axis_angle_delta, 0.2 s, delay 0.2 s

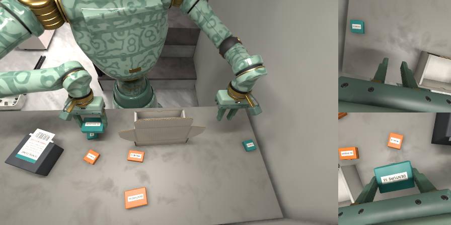R 371 -239 110, 24 -10 -97, -39 -92 0, 77. L 559 219 162, 17 -7 -98, -33 -94 1, 30. Base. Camera 710 -129 685, -41 27 -87, 42 90 8

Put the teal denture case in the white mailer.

right position: -1.2 2.3 -0.1; rotation: 0.04 0.24 0.97 1.1; gripper: 7.5
left position: 0.0 0.0 0.0
base: 0.0 0.0 0.0
